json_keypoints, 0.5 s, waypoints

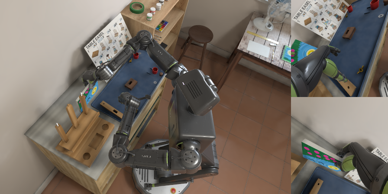R 570 -251 183, 6 -2 -100, 88 -46 6, 8, tips 15 33 125, 25 56 126, 8 57 125, -10 43 56, -22 42 51. L 338 -203 76, 1 -1 -100, -42 91 -1, 91, tips 10 6 124, 26 -103 125, 6 -96 126, -10 -41 62, -21 -39 57. Base. Camera 323 503 1276, -7 -54 -84, -100 -2 10
{"right": {"points": [562.9, -247.9, 302.8, 557.4, -244.3, 182.1, 582.4, -257.4, 183.9], "thumb": [15.4, 33.1, 124.7], "index": [25.3, 55.6, 126.1], "middle": [8.3, 57.0, 125.0], "ring": [-9.9, 42.7, 55.5], "little": [-22.0, 42.4, 51.1]}, "left": {"points": [336.8, -202.1, 196.3, 314.8, -152.6, 75.8, 361.2, -252.9, 76.8], "thumb": [9.8, 6.0, 124.2], "index": [26.0, -102.8, 125.2], "middle": [5.5, -96.3, 126.3], "ring": [-10.2, -41.4, 62.3], "little": [-21.4, -39.1, 56.6]}, "base": [0.0, 0.0, 0.000]}

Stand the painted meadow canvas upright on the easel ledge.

{"right": {"points": [558.8, -258.1, 308.3, 557.2, -252.0, 188.0, 575.0, -261.3, 189.0], "thumb": [23.2, 77.3, 99.6], "index": [17.5, 30.2, 112.8], "middle": [4.4, 37.6, 113.6], "ring": [-10.0, 42.9, 55.2], "little": [-21.5, 41.9, 51.4]}, "left": {"points": [341.5, -194.7, 200.6, 318.4, -149.8, 79.5, 363.9, -245.7, 81.8], "thumb": [14.2, 3.9, 124.3], "index": [24.4, -93.0, 125.5], "middle": [6.1, -95.4, 125.3], "ring": [-10.3, -40.7, 65.7], "little": [-21.4, -38.8, 59.5]}}
